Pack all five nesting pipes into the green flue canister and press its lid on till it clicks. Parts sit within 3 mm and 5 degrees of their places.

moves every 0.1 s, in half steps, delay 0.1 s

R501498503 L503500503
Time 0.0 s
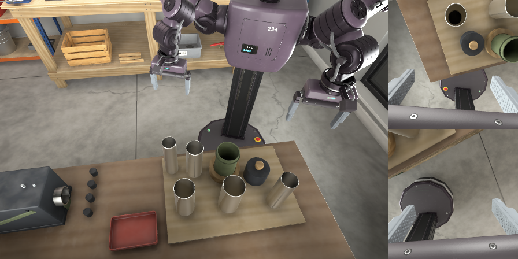C551 R485640408500600500402500522110e465558481 L588618353500600500402500522110e634551413

R501496503 L503496503
R504488501e502488494 L501488503e495492496
R504476501e502474492 L501476503e495478496
R501466503e502464494 L503466503e495468496
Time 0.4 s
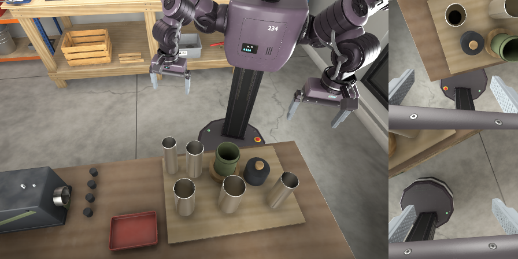C551 R485638408500600500402500522110e465557481 L587616353500600500402500522110e634550413

R501458503e502460494 L503458503e494462498
R503448503e504456495 L501450503e490458499
R503446503e504454495 L502448501e487458500
R502454501e504456495 L504454501e492460498
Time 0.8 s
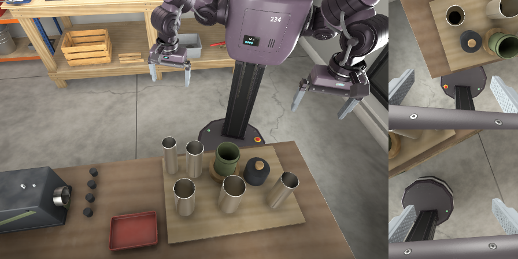C551 R485628409500600500402500522110e465548481 L587606353500600500402500522110e634542414

R502458501e502458492 L503460503e497462497
R502458501e502458492 L503460503e495462496
R503458503e502458494 L504458501e495462496
R503458503e502458494 L503458503e494462498
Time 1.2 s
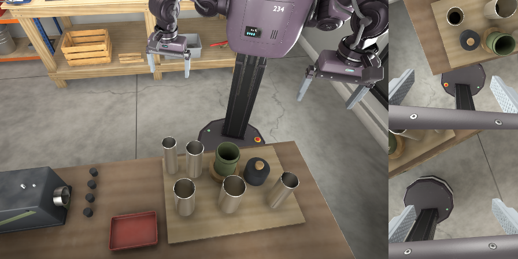C551 R485619408500600500402500522110e465539481 L588597353500600500402500522110e633532414

R503458503e502460494 L503460503e495462496
R501458503e502458494 L501460503e493462496
R501458503e502458494 L501458503e493462496
R502458501e502458492 L503458503e495462496
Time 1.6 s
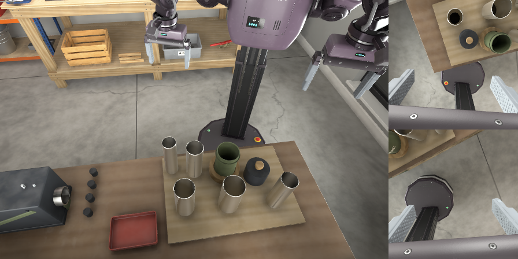C551 R485609409500600500402500522110e465530481 L587588353500600500402500522110e633523414

R504458501e502458492 L503460503e495462496
R503458503e502458494 L503458503e495462496
R503458503e502458494 L503458503e495462496
R503456503e502458494 L503458503e492462498
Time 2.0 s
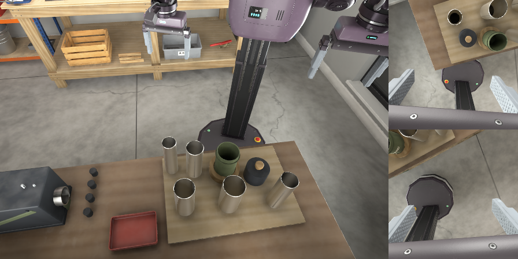C551 R485600408500600500402500522110e465521481 L588579353500600500402500522110e633514414

R503460503e502460492 L503462503e493464496
R501462503e502460492 L504462501e495464496
R501466503e500462492 L504468501e498466493
R504474501e499468491 L503476503e500470492
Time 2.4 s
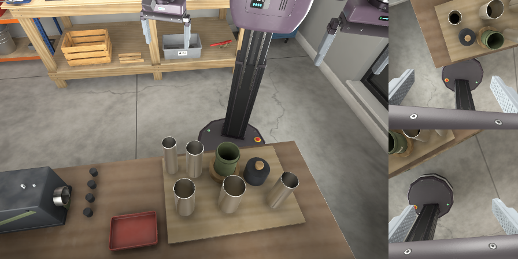C551 R485592409500600500402500522110e465512481 L588570353500600500402500522110e634505414

R504488501e499482491 L503488503e498484493
hold
hold
L501498503
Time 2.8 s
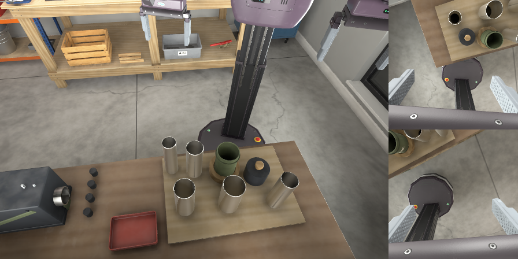C551 R485590408500600500402500522110e464508481 L588568353500600500402500522110e635501413

hold
hold
B502497500
B506489500
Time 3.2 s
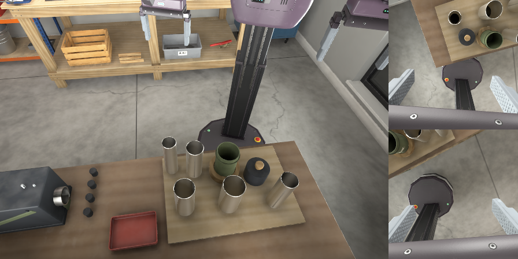C551 R485590408500600500402500522110e464508481 L587568353500600500402500522110e634501413

B511478500
B516468500
B521460499
B525453499
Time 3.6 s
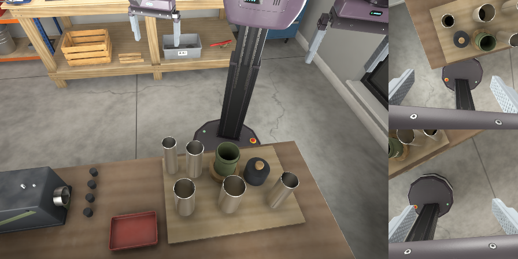C551 R477589406499600500402499522110e455508478 L580568351499600500402499522110e625501411

B527449499
B527448499
B526449500
B524452500
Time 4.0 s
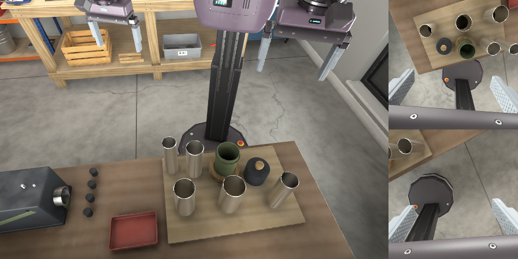C551 R447590399500600500403500522110e431508472 L550568343500600500403500522110e601501404

B522458500
B518466499
B513474499
B508484500
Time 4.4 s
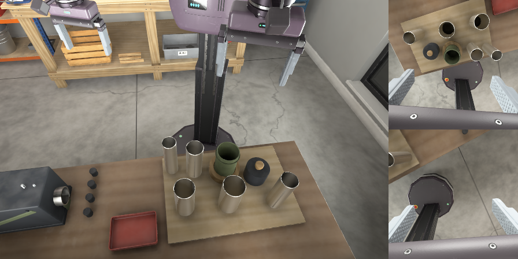C551 R428590394500600500403500522110e411508467 L531568338500600500403500522110e581501399

hold
hold
hold
hold
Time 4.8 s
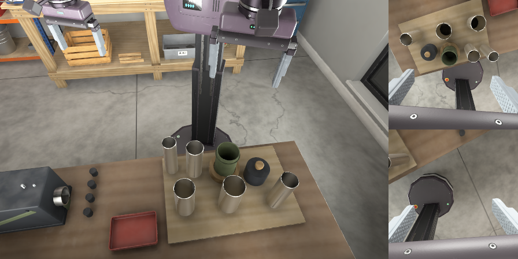C551 R427590394500600500402500522110e407507466 L530568338500600500403500522110e577501398

hold
hold
hold
hold
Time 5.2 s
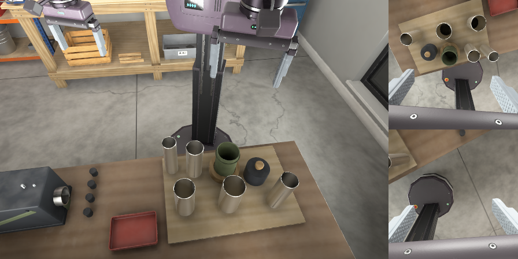C551 R427590393500600500402500522110e407508466 L529568338500600500402500522110e576501398

hold
hold
L506516502500506500488e497502497
L505536497500512500500e504506495
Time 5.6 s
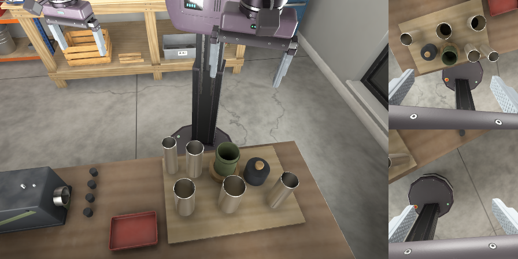C551 R427590394500600500403500522110e406508466 L529568338500600500403500523110e576501398

L508562494500514500500e515518484
L511582493500514500500e523530472
L513594491499514502500
R504498501 L515596492499512502500
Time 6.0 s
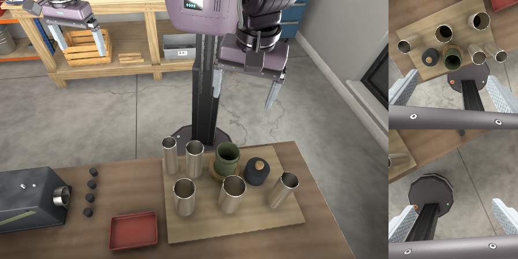C551 R426590393500600500403500522110e407508466 L530583336501600500406500533098e580504395

L515600492499512502500
L513600493499514502500
L513598493500514500500e512562460
L513598491498514499500e511570457
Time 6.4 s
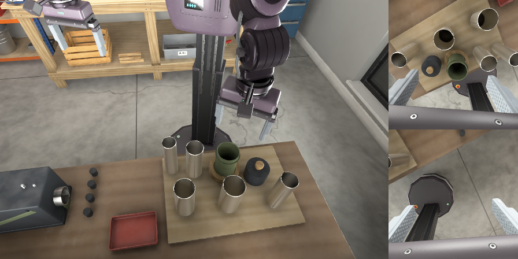C551 R427590393500600500402500522110e406508466 L533606334500600501410499543098e585514387

L513600491498514499500e510574461
L513600491499514502500e504568468
L513598491499512502500e503570471
L513598491497512501500e500576473
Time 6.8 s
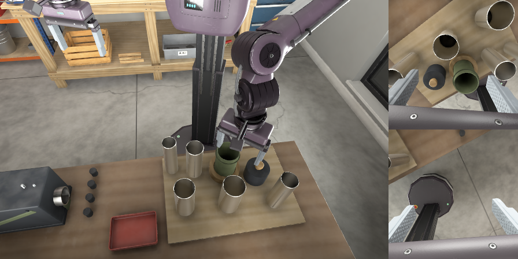C551 R426590393500600500403500522110e406508466 L536628331500600501415500552098e588529379

L513600493498514499500e496574478
L513598493500514500500e489568482
L511594493500514500500e486568485
L511586493497514501500e488562490
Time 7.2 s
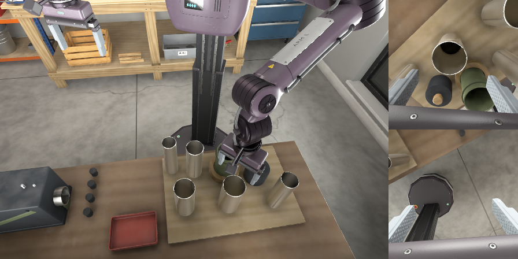C551 R426590393500600500403500522110e406508466 L538651329500600501420500560098e588545375

L508566496497512501500
L504542499499512502500
L502520501500508500500
hold
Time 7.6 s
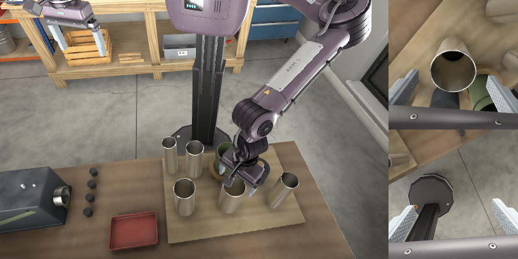C551 R427590393500600500403500522110e407508466 L539664328499600500426499568098e586555373

hold
hold
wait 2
L503498503
L503496505
